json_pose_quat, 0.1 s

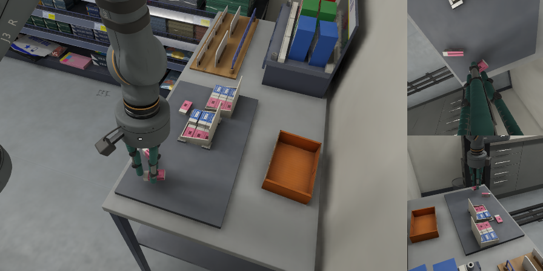R 415 -187 914, -9 2 -100, 32 -95 -4, 29. Camera 122 -396 1483, 60 17 -78, 31 -95 4
{"arm": {"position": [0.415, -0.187, 0.914], "rotation": [0.015, -0.986, -0.161, 0.041], "gripper": 0.029}}

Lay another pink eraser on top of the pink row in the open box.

{"arm": {"position": [0.451, -0.198, 0.916], "rotation": [-0.016, -0.999, 0.032, 0.027], "gripper": 0.027}}
